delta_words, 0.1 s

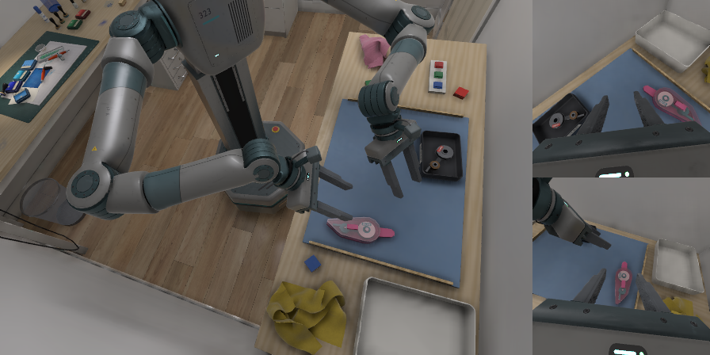R 101 664 253, 70 71 -10, -13 0 -99, 70. L 273 726 314, 37 80 -47, -79 0 -61, 59. Base. Camera 854, -13 89 44, 99 14 0

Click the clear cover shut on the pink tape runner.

R left 1 up 3 away 1 tipaway 0 L right 0 tipaway 0 B500500500
